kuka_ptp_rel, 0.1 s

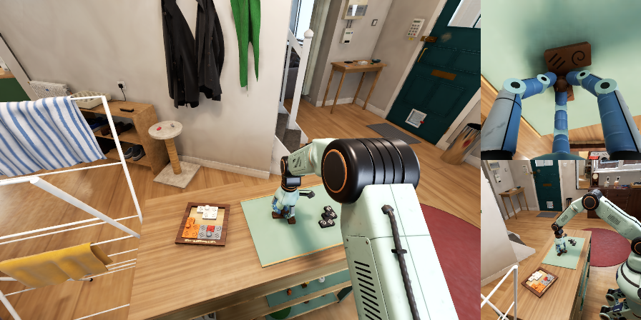R joints -2 41 86 -1 44 -140, 550 15 858, 0 -1 -100, -79 61 -1, 16, tips 0 -15 147, 14 8 147, -14 9 146. Torso joints 270. Base. Camera 59 208 1532, 78 -2 -62, -2 -100 0

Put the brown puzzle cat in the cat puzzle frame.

GRIP(0.0)
SET_thumb({thumb_x 0.0, thumb_y 3.2, thumb_z -2.7})
SET_index({index_x -3.8, index_y -2.2, index_z -4.4})
SET_middle({middle_x 3.6, middle_y -1.8, middle_z -4.2})
